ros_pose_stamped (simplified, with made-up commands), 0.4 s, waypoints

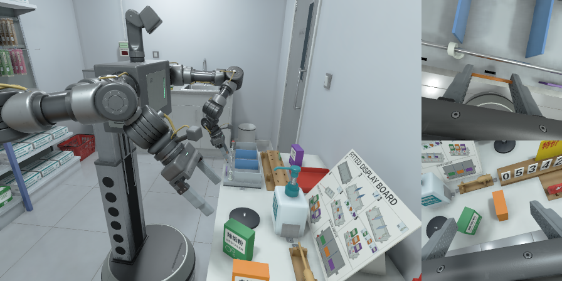R 472 -550 291, 70 0 -72, 0 -100 0, 110. L 438 164 50, 45 3 -89, 5 -100 0, 55. Base. Camera 544 -998 607, -15 91 -38, 99 17 1
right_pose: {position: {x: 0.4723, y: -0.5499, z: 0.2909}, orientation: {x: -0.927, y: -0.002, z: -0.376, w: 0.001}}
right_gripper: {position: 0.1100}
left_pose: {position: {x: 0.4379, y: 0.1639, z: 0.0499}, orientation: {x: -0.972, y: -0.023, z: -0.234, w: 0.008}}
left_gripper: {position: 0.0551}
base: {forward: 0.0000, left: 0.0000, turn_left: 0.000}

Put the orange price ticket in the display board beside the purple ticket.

right_pose: {position: {x: 0.4725, y: -0.5502, z: 0.2907}, orientation: {x: -0.927, y: -0.002, z: -0.376, w: 0.001}}
left_pose: {position: {x: 0.4438, y: 0.1629, z: 0.0426}, orientation: {x: -0.972, y: -0.024, z: -0.235, w: 0.007}}
left_gripper: {position: 0.0496}
